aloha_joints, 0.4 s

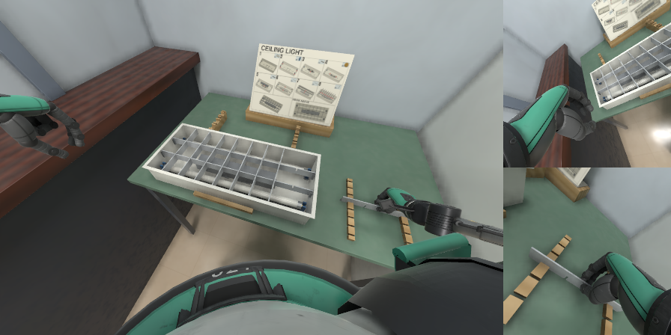R joints 87 116 -136 117 -2 -28 96, 241 -523 28, 6 -4 -100, 86 -50 7, 0, tips 15 40 123, 23 51 125, 6 51 124, -10 40 62, -21 39 56. L joints 13 66 12 126 75 -87 11, 408 309 340, 0 0 -100, -94 35 0, 18, tips 15 -30 124, 24 -63 125, 6 -64 125, -10 -40 66, -21 -40 59. Torso joints 363. Base. Head -12 51. Camera 86 -16 594, 60 -13 -79, -20 -98 1
[0.226, 1.146, 0.208, 2.203, 1.304, -1.515, 0.198, 0.19, 0.015, -0.030, 0.124, 0.024, -0.063, 0.125, 0.006, -0.064, 0.125, -0.010, -0.040, 0.066, -0.021, -0.040, 0.059, 1.527, 2.033, -2.380, 2.040, -0.038, -0.490, 1.669, 0.00, 0.015, 0.040, 0.123, 0.023, 0.051, 0.125, 0.006, 0.051, 0.124, -0.010, 0.040, 0.062, -0.021, 0.039, 0.056, 0.363, 0.000, 0.000, 0.000, -0.206, 0.890]

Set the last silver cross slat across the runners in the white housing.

[0.224, 1.146, 0.210, 2.203, 1.304, -1.515, 0.196, 0.19, 0.015, -0.030, 0.125, 0.024, -0.063, 0.125, 0.006, -0.064, 0.125, -0.010, -0.040, 0.066, -0.021, -0.040, 0.059, 1.370, 2.076, -2.172, 2.144, 0.102, -0.487, 1.543, 0.01, 0.021, 0.077, 0.101, 0.017, 0.030, 0.114, 0.004, 0.031, 0.112, -0.010, 0.041, 0.058, -0.021, 0.039, 0.053, 0.363, 0.000, 0.000, 0.000, -0.207, 0.890]
